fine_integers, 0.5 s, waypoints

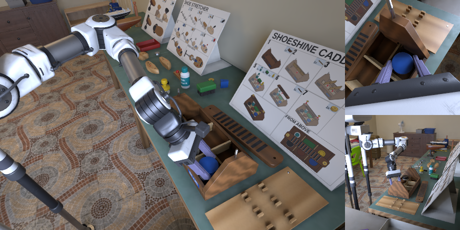R 599 -332 59, 32 -49 -81, -84 -54 0, 55. Base. Camera 369 -539 514, 41 63 -66, 79 -61 -9
59947,-33164,5912,24037,-13072,7865,5540,0,0,0

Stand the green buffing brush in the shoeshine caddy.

59943,-33123,7086,24075,-12982,7850,6289,-20,31,1
